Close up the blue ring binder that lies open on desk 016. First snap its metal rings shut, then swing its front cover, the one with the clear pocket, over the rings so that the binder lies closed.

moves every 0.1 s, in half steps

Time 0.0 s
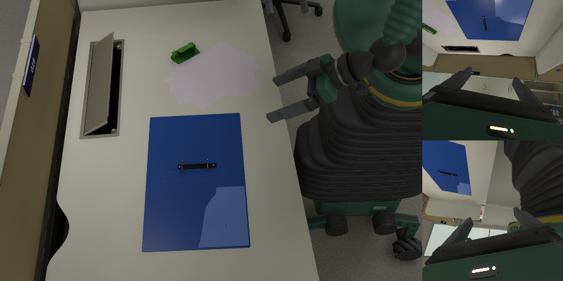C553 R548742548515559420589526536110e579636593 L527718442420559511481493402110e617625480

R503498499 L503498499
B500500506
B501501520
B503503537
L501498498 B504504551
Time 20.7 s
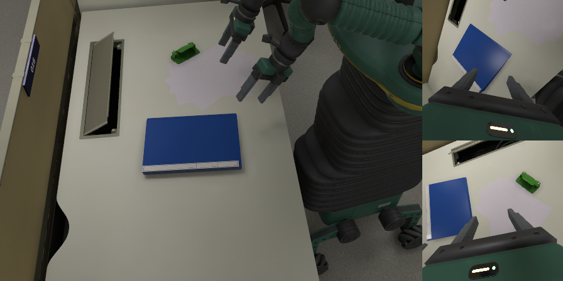C553 R498789558455589492496507600081e543658595 L518794510448584486576553537080e554674473

done
